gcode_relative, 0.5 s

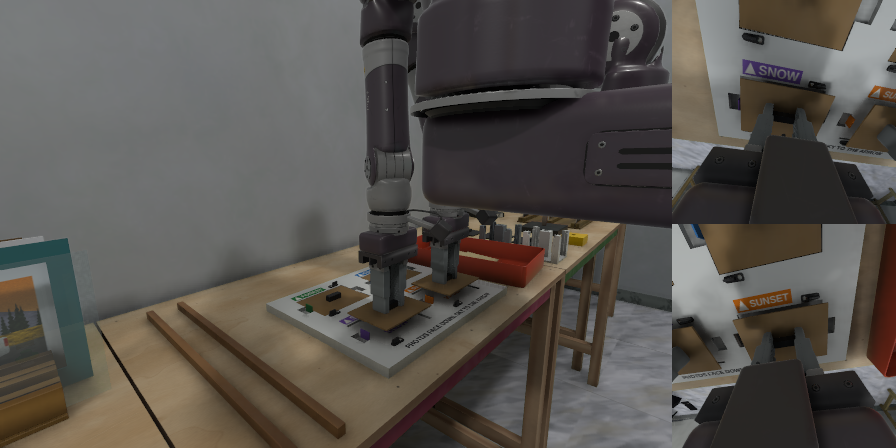R 286 -148 49, 0 0 -100, 0 -100 0, 31. L 288 30 50, -1 0 -100, 0 -100 0, 31. Base. Camera -60 475 300, 71 -67 -20, -69 -72 -3

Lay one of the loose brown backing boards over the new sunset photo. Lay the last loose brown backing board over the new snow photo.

T1 G91 G1 X-1.8 Y-0.3 Z-4.2 A-0.3 B-0.6 C-0.3 S23.4
T2 G91 G1 X-3.0 Y0.6 Z-4.2 A0.0 B-1.0 C0.0 S23.3
